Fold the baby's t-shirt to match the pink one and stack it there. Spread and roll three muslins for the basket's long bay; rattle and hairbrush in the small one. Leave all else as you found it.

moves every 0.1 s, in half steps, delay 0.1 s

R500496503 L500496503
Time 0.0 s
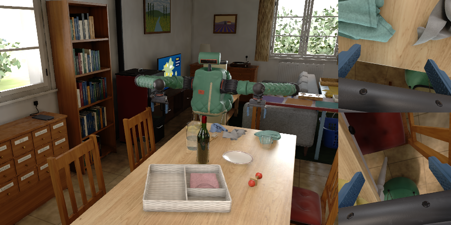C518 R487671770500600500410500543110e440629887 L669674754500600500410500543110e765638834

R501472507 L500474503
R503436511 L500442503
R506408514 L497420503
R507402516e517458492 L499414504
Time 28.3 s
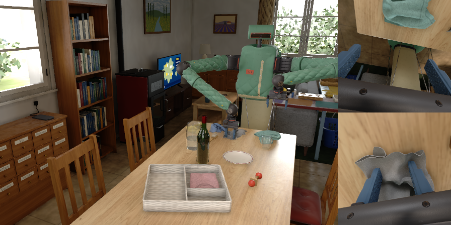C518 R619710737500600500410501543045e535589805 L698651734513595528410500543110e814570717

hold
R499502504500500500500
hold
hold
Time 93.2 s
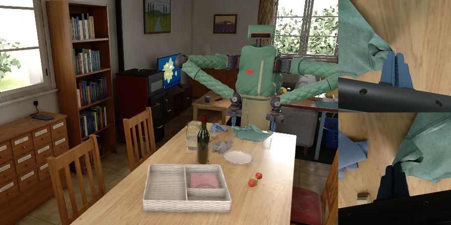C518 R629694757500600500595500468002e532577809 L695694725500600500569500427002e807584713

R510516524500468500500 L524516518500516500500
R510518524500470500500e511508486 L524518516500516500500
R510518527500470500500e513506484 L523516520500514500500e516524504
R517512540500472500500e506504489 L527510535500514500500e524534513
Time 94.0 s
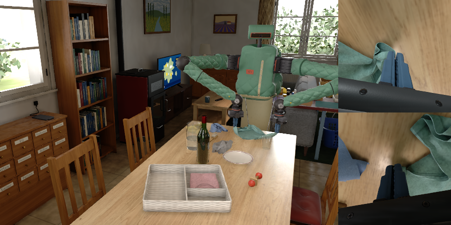C518 R635700770500600500600500508002e534579806 L705700736500600500552500415002e818591718

R527506564500476500500e500532497 L530504561500514500500e524524516
R527504561500478500500e494552506 L530502561501514499500e531536520
R527504558501478499500e499544501 L530504558501514499500
R516502538 L518502538
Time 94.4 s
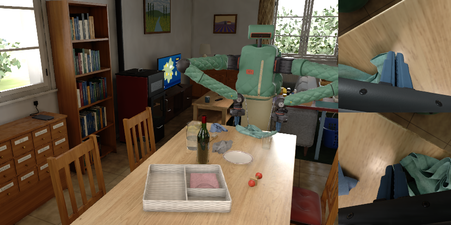C518 R642702785500600500596500527002e534585805 L713701751500600500542500409002e824596722

R504500513500496500500 L506498514
hold
R499498501
hold
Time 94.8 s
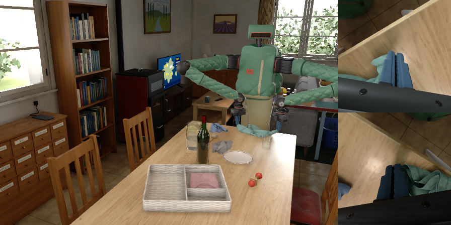C518 R644702789500600500594500533002e535588805 L715702755500600500539500408002e826597723

hold
hold
R492474492 L492474492
R484452482 L486452480
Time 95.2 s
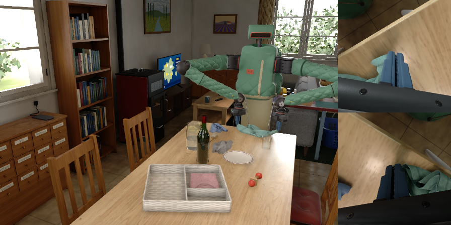C518 R644702789500600500594500533002e535588805 L715702755500600500539500408002e826597723

R480442477 L483442475500502500500
R480442477 L483442475
R482444476 L483442475
R480442475 L483442475
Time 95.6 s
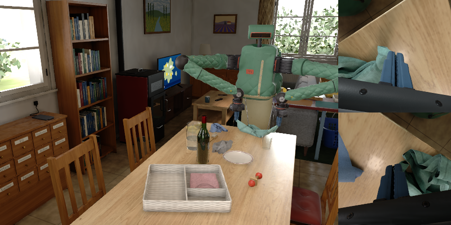C518 R640690783500600500594500533002e532578809 L712690749500600500538500408002e826592723

R480444475 L483444475
R482442479500498500500 L482440476
R486428486500494500500 L487428484e496464499
R489414494500492500500e494438531 L490414493499502501500e503458500
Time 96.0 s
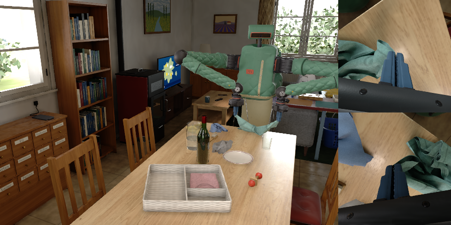C518 R636678778500600500594500534002e530568814 L708678743500600501538500408002e826586723

R490410501500490500500 L494408500500504500500
R492408500500490500500 L494408500500506500500
R490408499500490500500 L493408499
R490408499500490500500e496450535 L492408497499504499500e497462503
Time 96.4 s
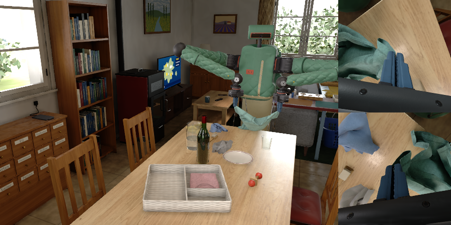C518 R634661777500600500592500540002e528555822 L707661743500600500536500407002e829578725

R490412499500490500500e497452534 L493410496500504497500e494460503
R490412499500490500500e497458534 L493410496501504499500e497462506
R492410500500490500500e497464537 L493410499500504500500e499466504
R490408501500490500500e497464537 L494408500500504500500e496466504
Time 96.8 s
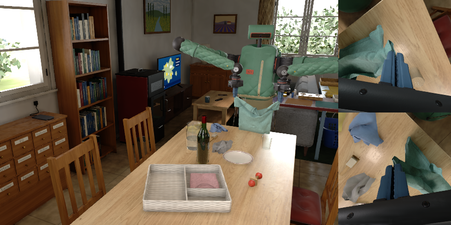C518 R632639776500600500588500547002e527544831 L706639741500600500533500406002e829569727

R492408500500490500500e497466534 L493406499500504500500e493466504
R490408499501490501500e500470531 L492408497500504500500e490466499
R490408499501490501500e500474531 L492410497500504500500e489466497
R492414500500490500500e500476528 L493414499500504500500e489468500
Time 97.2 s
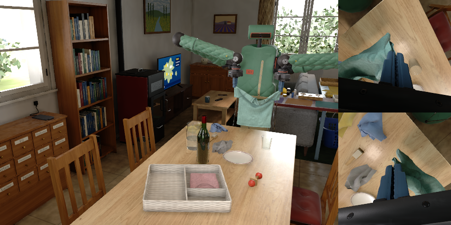C518 R630620776500600500584500554002e526535840 L704620740500600500530500405002e830562729

R494448503 L497446500
hold
L499496501
R500500500
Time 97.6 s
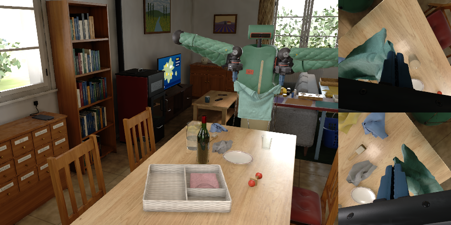C518 R629611776500600500582500557002e527531844 L704611740500600500529500404002e829557730

R499498501
hold
L499496507
hold
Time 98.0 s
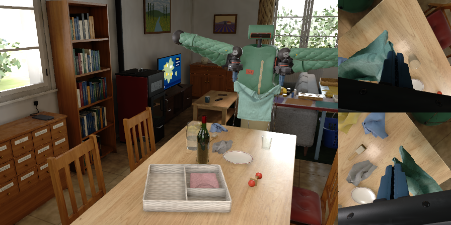C518 R629611775500600500582500557002e526531844 L704611740500600500529500404002e829557730

hold
hold
hold
hold
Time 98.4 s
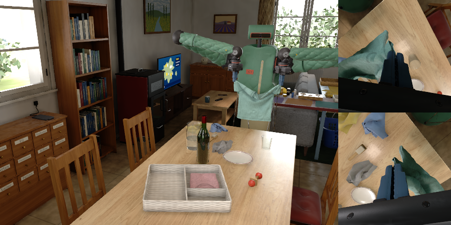C518 R629611775500600500583500557002e526531844 L704611740500600500529500404002e829557730

hold
hold
hold
hold
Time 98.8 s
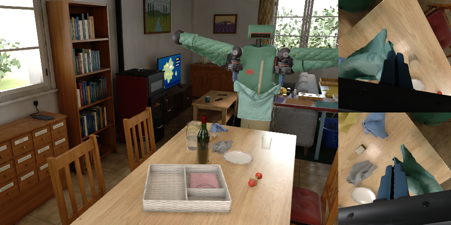C518 R629611775500600500583500557002e526531844 L704611740500600500529500404002e829557730

hold
hold
hold
hold
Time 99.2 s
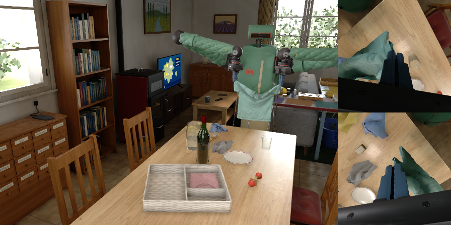C518 R629611775500600500583500556002e526531844 L704611740500600500529500404002e829557730

hold
hold
hold
hold
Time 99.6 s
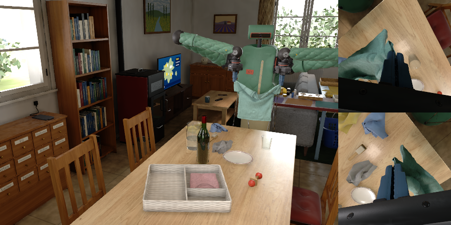C518 R629611775500600500583500557002e526531844 L704611740500600500529500404002e829557730

hold
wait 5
L499498504
R499498504e499502493 Le493496493
Re499498490
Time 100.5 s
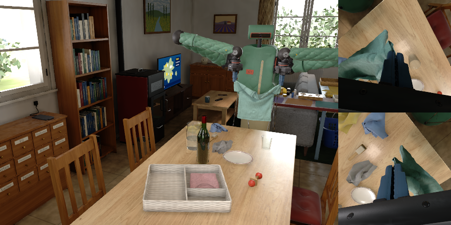C518 R629611775500600500583500557002e526531844 L704611740500600500529500404002e829557730

Re497494489 Le492490492
Re497494486 Le492488492
Re499490484 L500500503e492484492
Re497488483 Le493482490
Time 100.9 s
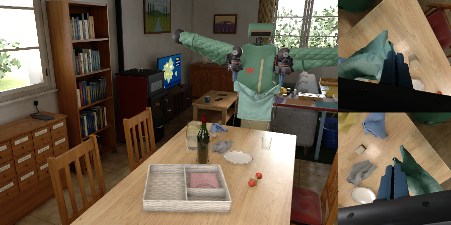C518 R629611776500600500583500557002e526529843 L704611740500600500529500404002e829555729

Re496486482 Le492480492
R499500501e497484480 Le492476489
Re497482480 Le492476489
Re497482480 Le492476489
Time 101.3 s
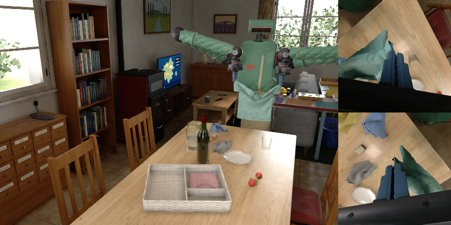C518 R629611775500600500583500556002e526525840 L704611740500600500529500404002e829550728

Re497482480 Le490476490
Re497484480 Le490476490
Re499484482 L499496504e489476489
R499496504e499486482 Le489478489
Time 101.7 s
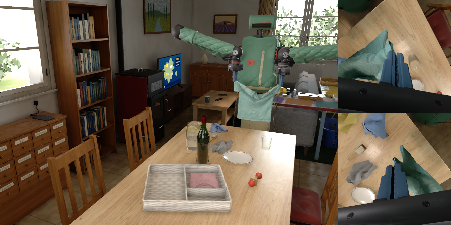C518 R629611775500600500583500557002e525520837 L704611740500600500529500404002e828544727

Re497488483 Le490478490
Re499490484 Le490480490
Re500492486 L499496504e490486490
R500496503 Le493488493
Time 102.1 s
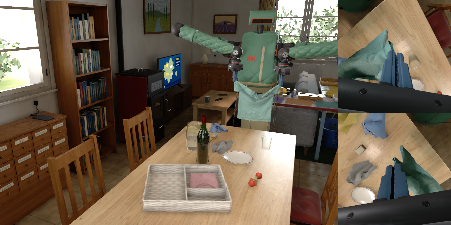C518 R629611775500600500582500557002e525516834 L704611740500600500529500404002e828539726

hold
Re500500494 L500496503e492496494
hold
hold
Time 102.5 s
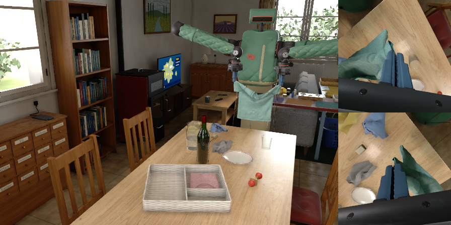C518 R629611775500600500583500556002e525514833 L704611740500600500529500404002e827537726

hold
hold
hold
R500508525511502494500 L504508521511500494500
R501520547523504489500 L510520541523502489500
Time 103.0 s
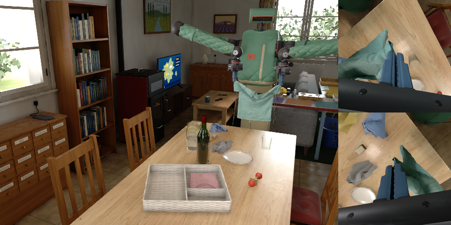C518 R629611775500600500583500557002e525514833 L704611740500600500529500404002e827537725

R500526554527506487500 L510526550528502486500
R500526554530506487500e486538503 L510524550528500486500
R503526554530506487500e489536500 L513524550528500486500
R506526554528506489500e489540500 L514526548527500487500
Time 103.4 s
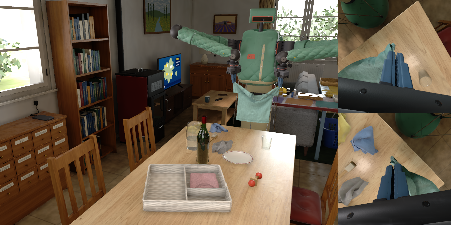C518 R629616784507599515584486553002e522521835 L706616748508598516529513405002e824540723

R510532555521504490500e493542499 L520532548521500490500
R514540557516500493500e492540494 L525538548514500492500
R517542557511500494500e496540490 L528542551511500494500
R518542552511500494500e499540487 L527542550511500494500
